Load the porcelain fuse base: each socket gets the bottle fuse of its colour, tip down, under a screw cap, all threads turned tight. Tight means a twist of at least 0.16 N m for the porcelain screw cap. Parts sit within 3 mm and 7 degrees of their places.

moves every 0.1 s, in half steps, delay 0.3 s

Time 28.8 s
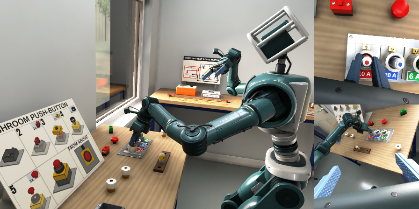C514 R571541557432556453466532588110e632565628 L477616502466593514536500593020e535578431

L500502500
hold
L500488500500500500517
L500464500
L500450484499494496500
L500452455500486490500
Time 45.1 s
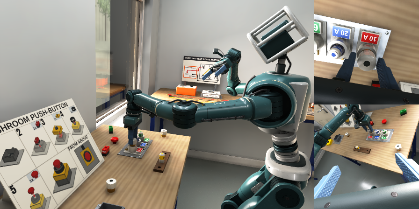C514 R571541557432556453466532588110e632565628 L478614502500600500488500401042e527560445

L502500500500388500500
L500502500502388500500
L498500500500388500500
L500500500500388500500
L502500500500388500500
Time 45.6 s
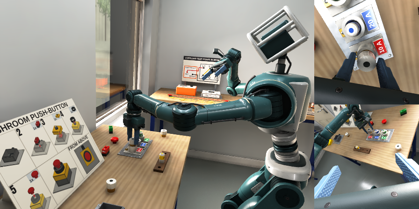C514 R571541557432556453466532588110e632565628 L478614502500600500579500438042e527563445

L500500498500388500500
L500500500500388500500
L500500502500388500500
L500500500500388500500
L500500500500386500500
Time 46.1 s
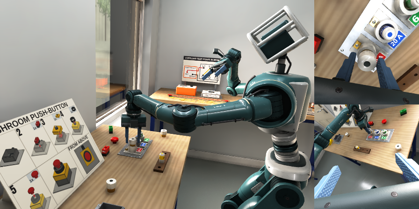C514 R571541557432556453466532588110e632565628 L478614502500600500593500537042e528564446

L500502500500386500500
L500500500500388500500
L500500500500388500500
L500500500500388500500
L500500500500388500500
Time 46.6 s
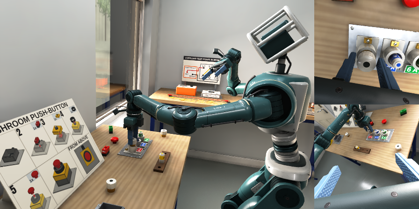C514 R571541557432556453466532588110e632565628 L478614502500600500514500599042e528566446

L500500500500388500500
L500500500500394500500
L500500500500408500483
L500500500500446500500
L500500500500488500500
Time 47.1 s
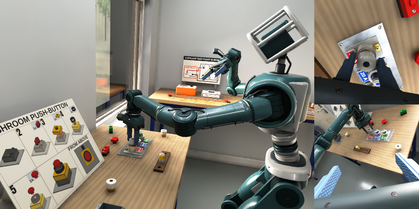C514 R571541557432556453466532588110e632565628 L478614502500600500423500563042e528568447

L500500500500522500500
L500500500500548500500
L500500500500576500500
L500500500500600500490
L500500500500610500500
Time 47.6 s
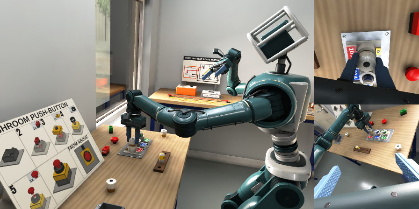C514 R571541557432556453466532588110e632565628 L478614502500600500419500559033e528568446

L500500500500612500500
L500500500500612500500
L500500500500612500500
L500500500500612500500
L500500500500614500500
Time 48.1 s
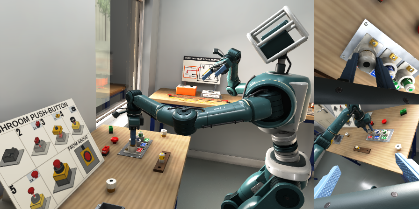C514 R571541557432556453466532588110e632565628 L478614502500600500504500600033e528566446

L500500500500614502500
L500500500500612502500
L500500500500612500500
L500500500500612500500
L500500500500612500500
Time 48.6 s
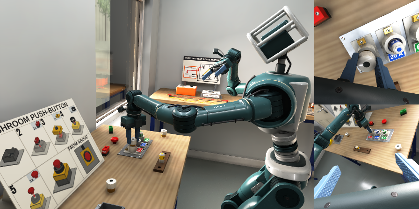C514 R571541557432556453466532588110e632565628 L478614502500600500589500546033e528564445

L500500500500612500500
L500500500500614502500
L500500500500614500500
L498500500500612500500
L498500500500612502500
